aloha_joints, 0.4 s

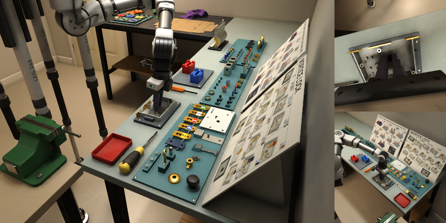R joints -58 99 103 127 83 77 116, 590 -20 25, -14 0 -99, 3 100 0, 12. Torso joints 625. Camera 967 -725 529, -36 75 -56, 91 42 -2
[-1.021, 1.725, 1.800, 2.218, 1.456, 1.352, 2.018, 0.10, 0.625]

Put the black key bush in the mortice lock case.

[-1.043, 1.737, 1.806, 2.280, 1.552, 1.306, 1.958, 0.00, 0.625]
